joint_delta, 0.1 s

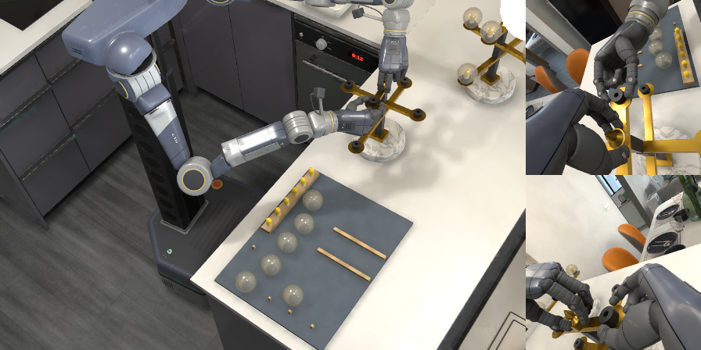R joints 18 48 -58 79 54 -27 69, 619 99 254, 8 97 -25, 100 -8 0, 17, tips 15 24 124, 15 69 126, 6 43 74, -10 41 66, -22 40 59. L joints 29 80 -51 53 86 -90 -50, 619 175 261, 0 0 -100, -35 94 0, 21, tips 18 -29 124, 24 -65 125, 6 -65 124, -9 -40 58, -22 -40 53. Torso joints 704. Base. Camera 1045 -1074 1614, -34 49 -80, 87 48 -8

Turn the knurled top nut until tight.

R501500501503498498502499t500500500i500500500m500500500r500500500l500500500 L556475461652405585788502t498500500i500498500m500499500r500499500l501500500 T499 B500500500
